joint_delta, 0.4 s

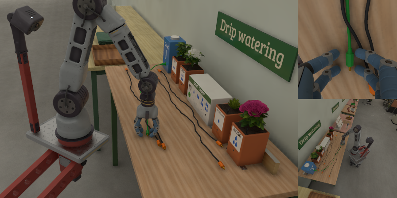R joints 65 9 140 4 31 -8, 458 -298 16, 3 2 -100, 50 -86 0, 28, tips 18 -22 147, 18 22 147, -18 22 147, -18 -22 147. Torso joints 329. Base. Camera -491 -859 777, 76 45 -47, 52 -85 4

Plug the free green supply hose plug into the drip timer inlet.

R452502499501497547499i500499500m500500500r500500500 B500500500
